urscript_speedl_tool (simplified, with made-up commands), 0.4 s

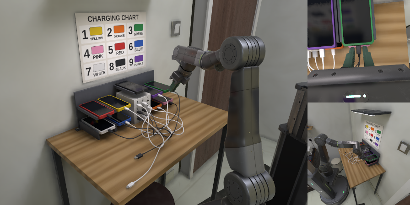R 108 415 1107, -37 87 34, 67 0 74, 19. Camera 1384, 1 41 91, 100 -2 0

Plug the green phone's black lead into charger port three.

speedl(in_tool([-0.026, -0.094, -0.110, 0.17, 0.00, -0.29]), a=5)
rq_move(211)
